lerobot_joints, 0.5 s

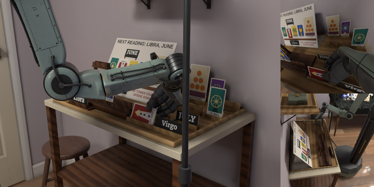R joints 8 6 93 44 -95 -10, 489 130 897, -49 51 -71, 85 45 -26, 16, tips 19 39 149, 27 74 150, 5 74 150, -17 74 146. Torso joints 747. Base. Camera 93 -927 1272, 30 91 -27, 95 -32 -3
{"j1.pos": 7.6, "j2.pos": 6.2, "j3.pos": 93.2, "j4.pos": 43.6, "j5.pos": -94.9, "j6.pos": -9.9, "grip.pos": 14, "thumb_x.pos": 19.5, "thumb_y.pos": 38.6, "thumb_z.pos": 148.6, "index_x.pos": 27.4, "index_y.pos": 74.2, "index_z.pos": 149.9, "middle_x.pos": 4.8, "middle_y.pos": 73.5, "middle_z.pos": 149.9, "ring_x.pos": -16.6, "ring_y.pos": 74.3, "ring_z.pos": 145.6, "t1.pos": 747.0, "forward.pos": 0.0, "left.pos": 0.0, "turn_left.pos": 0.0}

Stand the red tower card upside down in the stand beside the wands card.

{"j1.pos": 7.4, "j2.pos": 5.0, "j3.pos": 92.7, "j4.pos": 43.4, "j5.pos": -93.4, "j6.pos": -10.9, "grip.pos": 0, "thumb_x.pos": 19.5, "thumb_y.pos": 46.0, "thumb_z.pos": 147.6, "index_x.pos": 27.4, "index_y.pos": 66.5, "index_z.pos": 149.5, "middle_x.pos": 4.8, "middle_y.pos": 66.3, "middle_z.pos": 149.5, "ring_x.pos": -16.7, "ring_y.pos": 68.3, "ring_z.pos": 145.6, "t1.pos": 747.1, "forward.pos": 0.0, "left.pos": 0.0, "turn_left.pos": 0.0}
